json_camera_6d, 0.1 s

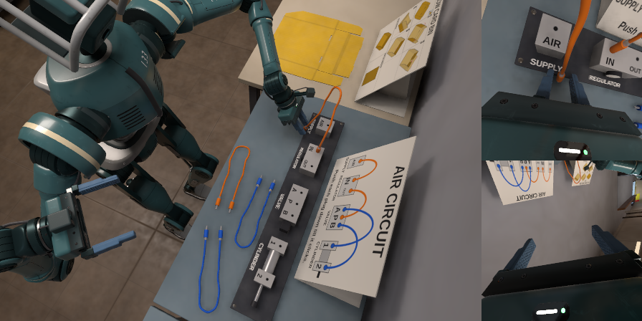R -233 91 605, 91 -33 25, -40 -84 37, 110. L 222 -118 1100, 54 59 60, -38 81 -45, 32. Base. Camera 1836, -5 -44 -90
{"right": {"position": [-0.233, 0.091, 0.605], "rotation": [-0.086, 0.439, 0.894, -0.402, -0.837, 0.372], "gripper": 0.110}, "left": {"position": [0.222, -0.118, 1.100], "rotation": [0.750, -0.019, -0.661, -0.377, 0.808, -0.452], "gripper": 0.032}, "base": [0.000, 0.000, 0.000]}

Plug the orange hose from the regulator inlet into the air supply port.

{"right": {"position": [-0.233, 0.091, 0.605], "rotation": [-0.086, 0.438, 0.895, -0.402, -0.837, 0.371], "gripper": 0.110}, "left": {"position": [0.223, -0.116, 1.102], "rotation": [0.750, -0.020, -0.661, -0.377, 0.808, -0.452], "gripper": 0.032}, "base": [0.000, 0.000, 0.000]}
